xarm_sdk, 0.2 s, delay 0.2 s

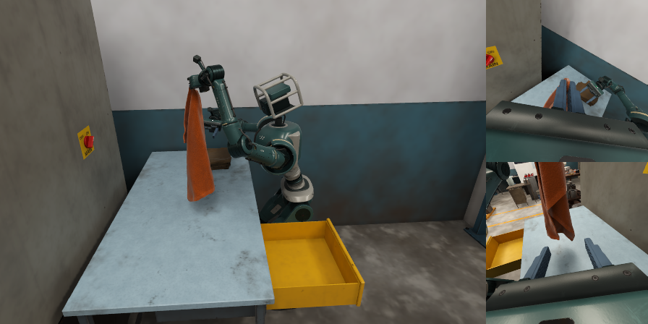R 424 -56 1126, 20 92 -34, 98 -18 11, 66. L 438 212 1446, 56 -75 -36, -80 -60 2, 5. Base. Camera 199 1582 1686, 1 -91 -41, -100 -1 -1
right.set_servo_cartesian([424.4, -55.7, 1125.7, 162.0, -69.2, 96.7])
right.set_gripper_position(510)
left.set_servo_cartesian([438.0, 212.0, 1445.5, 177.6, -68.7, -50.7])
left.set_gripper_position(38)
base.move(0.0, 0.0, 0.0)

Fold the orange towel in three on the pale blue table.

right.set_servo_cartesian([413.6, -45.8, 1151.5, 181.5, -77.6, 77.0])
left.set_servo_cartesian([431.0, 213.7, 1452.9, 178.6, -69.6, -59.8])
left.set_gripper_position(0)
base.move(-0.1, -0.1, 0.0)
